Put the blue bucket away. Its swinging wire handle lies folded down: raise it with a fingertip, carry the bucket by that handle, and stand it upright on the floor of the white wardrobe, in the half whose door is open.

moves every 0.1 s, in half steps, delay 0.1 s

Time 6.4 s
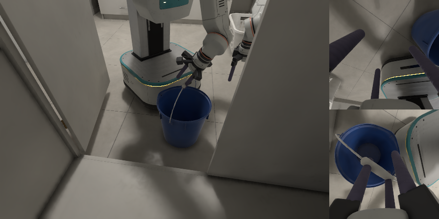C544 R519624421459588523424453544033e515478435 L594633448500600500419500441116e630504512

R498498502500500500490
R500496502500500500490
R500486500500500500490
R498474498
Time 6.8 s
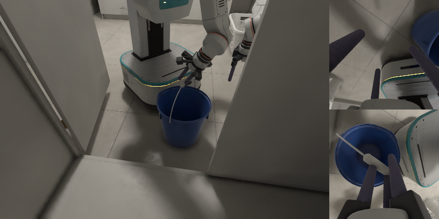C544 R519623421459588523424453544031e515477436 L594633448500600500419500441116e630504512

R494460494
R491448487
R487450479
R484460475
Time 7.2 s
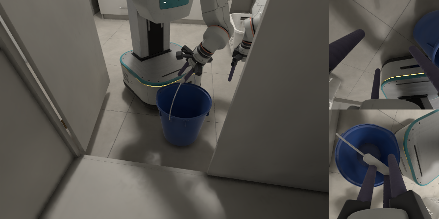C544 R518614419459588523424453544031e510471438 L594633448500600500419500441116e630504512

R485472479
R491480485
R494490494
R498494498
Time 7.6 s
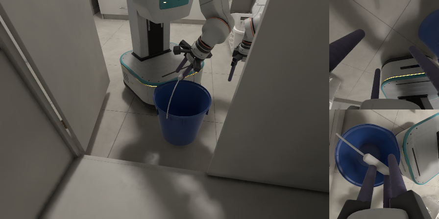C544 R515609415459588523424453544031e507469437 L594633448500600500419500441116e630504512

hold
hold
R493490489500496498500
R484480475500494500500e481494487
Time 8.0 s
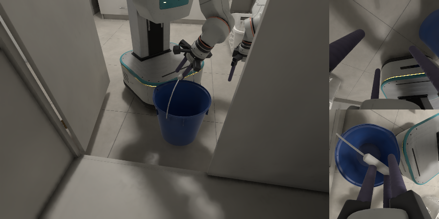C544 R515609414459588523424453544031e506468437 L594633448500600500419500441116e630504512

R475470462500494500500e475490486
R469462452500492500500e473486490
R460454437498488500500e467484488
R453452426498484500500
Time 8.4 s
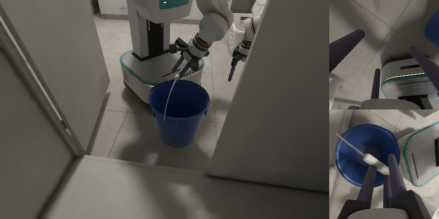C544 R509603405458588521421453539031e499464435 L594633448500600500419500441116e630504512

R448458416500484500500
R444468412500484500500
R442480410498482500500
R442488408498480500500e469516462
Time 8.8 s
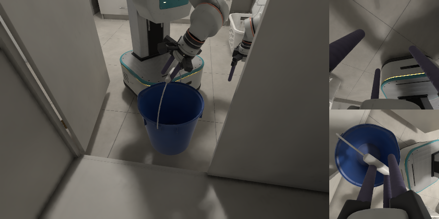C544 R495595383455588515416453526031e491463429 L594633448500600500419500441116e630504512

R442496408498482500500e467522456
R442498408498482500500e467524454
R443496406498480500500e467526456 L500498500
R443498406500480500500e467530456
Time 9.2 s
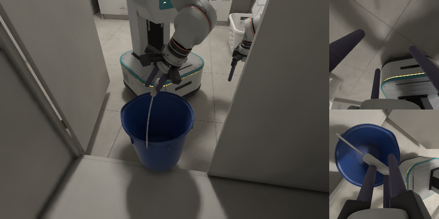C544 R482595362454588508413453514031e483467420 L594633448500600500419500441116e630504512

R442498408500482500500e467532456
R444498408498482500500e465532457
R445496406496482500500e465536459
R445496406498482500500e465540459
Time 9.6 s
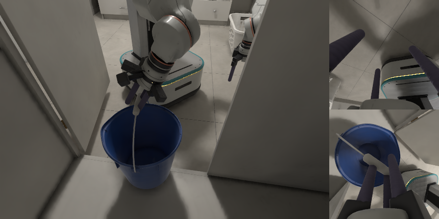C544 R471595344453588502412453503031e474474411 L594633448500600500419500441116e630504512

R445496406498480500500e463542459
R445498406498480500500
R446496408498482500500
R446496408498482500500
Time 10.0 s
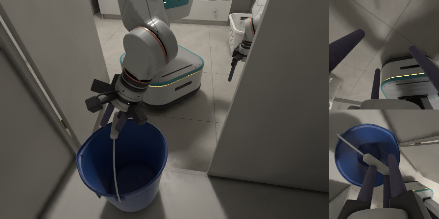C544 R458595323453588496412453490031e465484403 L594633448500600500419500441116e630504512

R450496412496482500500
R457500423496484500500
R468508442498488500500
R479516458498492500500
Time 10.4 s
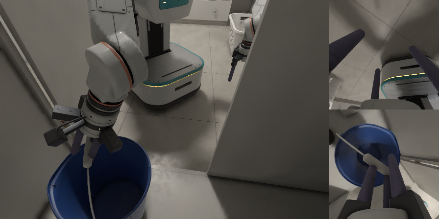C544 R447596304454588489414453480031e460495396 L594633448500600500419500441116e630504512

R491522479498494500500
R500524494
R504518502e497524490
R504512502e497522492
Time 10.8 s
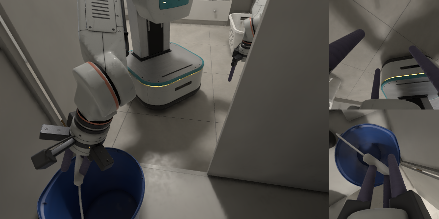C544 R445603300454588487415452477031e459500394 L594633448500600500419500441116e630504512

R502504502e502514494
hold
hold
hold
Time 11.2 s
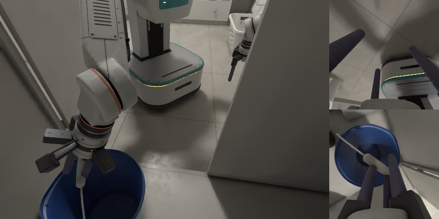C544 R445604300454588487415452477031e459501394 L594633448500600500419500441116e630504512

R500494502500500500500
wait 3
R500498502500500500540
R500498502500500500540
R500498502500500500540
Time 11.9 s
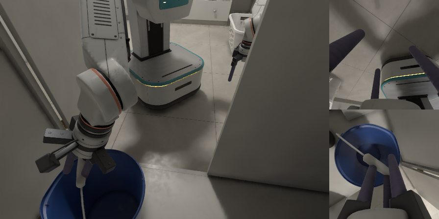C544 R445604300454588487415452477040e459501394 L594633448500600500419500441116e630504512

R500496502500500500540
R500496502500500500515
hold
hold
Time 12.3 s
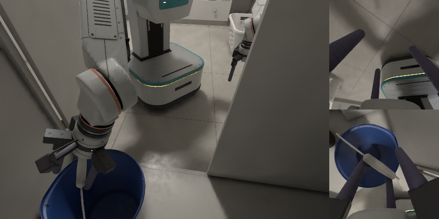C544 R445604300454588487415452477081e459501394 L594633448500600500419500441116e630504512

hold
R504490502
R512474505500500498500
R519454509
R525436512
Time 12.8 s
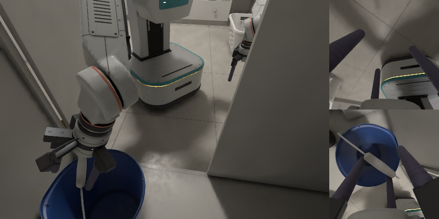C544 R446600300455588488415453477081e459497395 L594633448500600500419500441116e630504512

R524432522
R519440545
R509452569
R500466584e487426543
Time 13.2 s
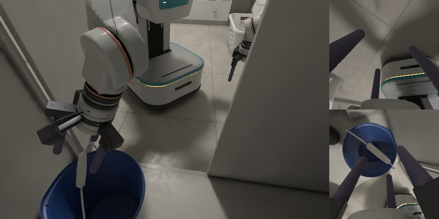C544 R451587308455588487415453477081e459482403 L594633448500600500419500441116e630504512

R495476592e485432545
R491480596e491436547
R493480596e494440550
R493482592e495448548
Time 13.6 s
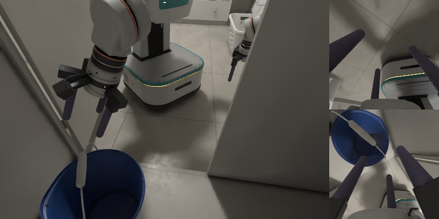C544 R450582328455588487415453477081e456466415 L594633448500600500419500441116e630504512

R494484582e497458544
R495486564e498470532
R497490544e499482520
R498496522e502494506
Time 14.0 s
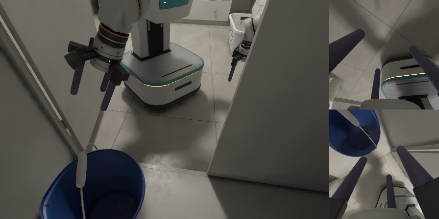C544 R449579344455588487415453477081e455458424 L594633448500600500419500441116e630504512

R500498506e502504496
hold
hold
hold
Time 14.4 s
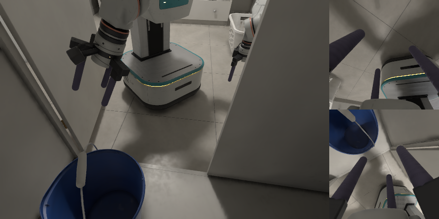C544 R449579345455588488415453477081e455458424 L594633448500600500419500441116e630504512

hold
hold
R502496504
hold
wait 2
